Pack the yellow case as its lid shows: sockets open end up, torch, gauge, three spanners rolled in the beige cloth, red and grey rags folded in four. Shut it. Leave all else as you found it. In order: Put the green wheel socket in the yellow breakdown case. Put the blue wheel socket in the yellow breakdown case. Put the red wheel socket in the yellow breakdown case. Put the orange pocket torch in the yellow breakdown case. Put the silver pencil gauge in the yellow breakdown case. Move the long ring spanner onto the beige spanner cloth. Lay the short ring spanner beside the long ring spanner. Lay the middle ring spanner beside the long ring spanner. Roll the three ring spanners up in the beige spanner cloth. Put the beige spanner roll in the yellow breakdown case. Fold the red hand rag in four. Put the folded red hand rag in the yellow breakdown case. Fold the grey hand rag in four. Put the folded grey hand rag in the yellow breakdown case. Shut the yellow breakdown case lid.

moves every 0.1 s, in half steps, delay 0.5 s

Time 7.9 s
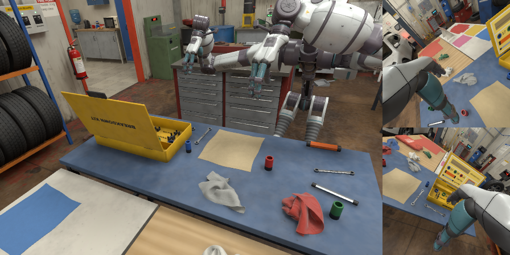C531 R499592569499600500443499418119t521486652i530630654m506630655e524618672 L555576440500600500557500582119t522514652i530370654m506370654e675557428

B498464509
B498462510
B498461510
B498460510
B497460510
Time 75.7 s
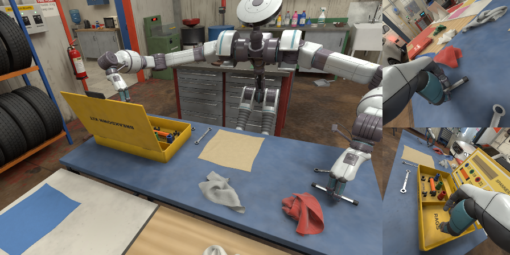C531 R397627543500600500546500411036t522530653i530586655m506587655e435603656 L617664393500600500571500570013t521461654i530427655m506427655e716600492

hold
Lt502481494i500512496m500507497
hold
hold
hold
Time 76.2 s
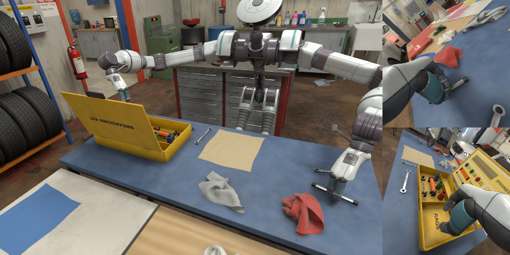C531 R397627543500600500546500411036t522530653i530586655m506587655e435603656 L617664393500600500571500570010t521459654i530429655m506429655e716600492

L500498500e499494498
L500492500e502488499
L500480500
L498474501
L494462505t500494498i500504499m500503499
L486450508i500505499
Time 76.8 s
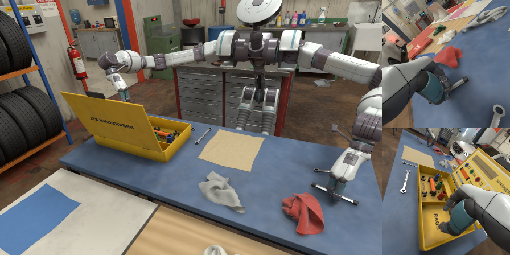C531 R397627543500600500546500411036t522530653i530586655m506587655e435603656 L617664393500600500571500570009t521458653i530429655m506429654e716600492

L473434517t500507503i500497502m500497503
L460422527t500503502i500500501m500500502
L451416534t500501502i500502501m500501502
L444418539t500497500e486472488
L441440544503498498500t500499500i500501500
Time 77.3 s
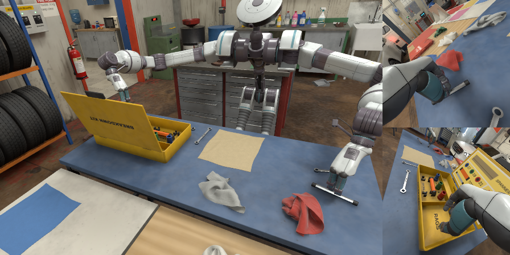C531 R397627543500600500546500411036t522530653i530586655m506587655e435603656 L616657394500600500571500570000t522448651i530434653m506435652e716598492

L458468531t501492498i499506498m500503499
Lt502486495i499510496m500505497
Lt502484494i499512495m500506497
Lt501492497i500506497m500501499
Lt501500500i500502499m500499501
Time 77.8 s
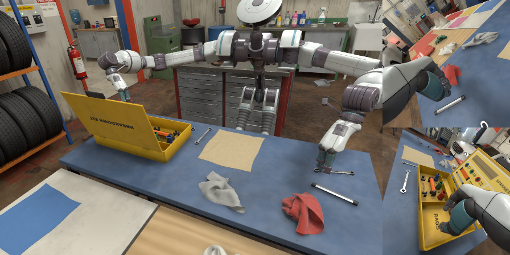C531 R397627543500600500546500411036t522530653i530586655m506587655e435603656 L604636403500600500571500571000t521451653i530435655m506435655e713591490

hold
Li500502500
L505504496t500502500i501498500m500496501
L513512490t500511501i501487502m500488501
L522522483t500517500i500488499m500481501
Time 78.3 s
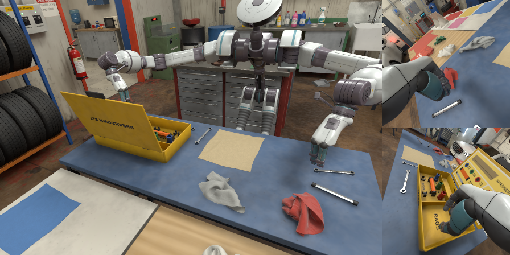C531 R397627543500600500546500411036t522530653i530586655m506587655e435603656 L602636404501600501570499571000t521448652i530435654m506438653e712591489

L532530479t500516500i500484501m500484500
L538534474i500490499
L539534471498500501500t500504500i500494500
L537536473498502501500t501500500
L537536473
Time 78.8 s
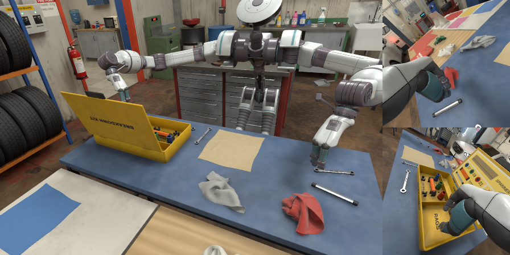C531 R397627543500600500546500411036t522530653i530586655m506587655e435603656 L603637403501600501570499571006t521455653i531428656m506430655e713592489

L532536476
L527536480
L518534487e506502505
L509534496
L502534499
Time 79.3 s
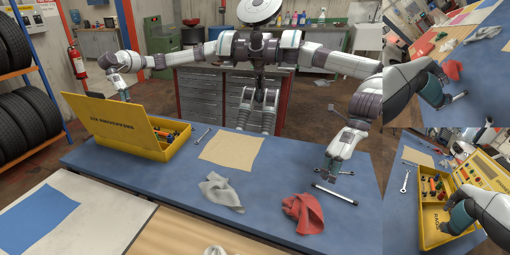C531 R397627543500600500546500411036t522530653i530586655m506587655e435603656 L612646397500600500571500570031t521468653i530417655m506417655e715594491

L500534500
L500534500
L500532500
L500524500
L500520500
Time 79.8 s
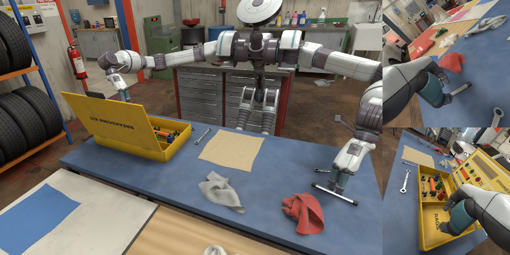C531 R397627543500600500546500411036t522530653i530586655m506587655e435603656 L617655393500600500571500570030t522467653i530417655m506417655e716597492

L500516500
L500514500
L500510500
L500510500
L500510500500500500500
